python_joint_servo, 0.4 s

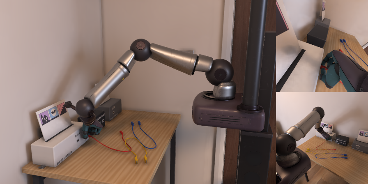R joints -8 75 33 67 101 -76 -14, 646 125 30, 32 -3 -95, -8 -100 0, 0, tips 12 37 105, 18 57 108, 6 45 63, -10 43 56, -22 42 51. Torso joints 719. Base. Camera 8 1177 551, 33 -91 -24, -94 -33 -1
arm.servo_j([-0.132, 1.306, 0.571, 1.163, 1.764, -1.328, -0.249])
arm.gripper.move(0.000)
arm.move_thumb(0.012, 0.037, 0.105)
arm.move_index(0.018, 0.057, 0.108)
arm.move_middle(0.006, 0.045, 0.063)
arm.move_ring(-0.010, 0.043, 0.056)
arm.move_little(-0.022, 0.042, 0.051)
torso.move(0.719)
base.move(0.000, 0.000, 0.000)

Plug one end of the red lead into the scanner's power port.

arm.servo_j([-0.125, 1.298, 0.572, 1.177, 1.753, -1.315, -0.254])
arm.move_thumb(0.021, 0.058, 0.091)
arm.move_index(0.024, 0.034, 0.093)
arm.move_ring(-0.011, 0.042, 0.056)
